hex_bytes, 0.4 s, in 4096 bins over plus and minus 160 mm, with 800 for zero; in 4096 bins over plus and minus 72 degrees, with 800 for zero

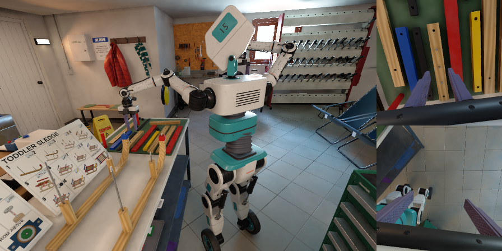R 392 236 1364, 0 100 0, 89 0 46, 128. L -420 490 1107, 0 100 0, 99 0 -16, 45. Base. Camera 602, -2 40 92, 100 4 0

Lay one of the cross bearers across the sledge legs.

8008008008008008000007EF800A80800800800A68800800800
